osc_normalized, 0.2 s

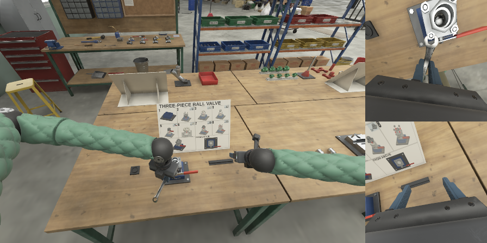R 589 -285 136, 64 0 -77, 0 -100 0, 81. L 482 74 113, 0 0 -100, -37 -93 0, 13. Base. Head 0 42. Camera 146 -3 765, 74 0 -68, 0 -100 0

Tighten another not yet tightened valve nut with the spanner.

[0.000, 0.000, 0.000, 0.000, 0.000, 0.000, -0.48, 0.007, -0.002, 0.003, 0.000, 0.000, 0.000, 1.00, 0.000, 0.000, 0.000, 0.000, 0.000]
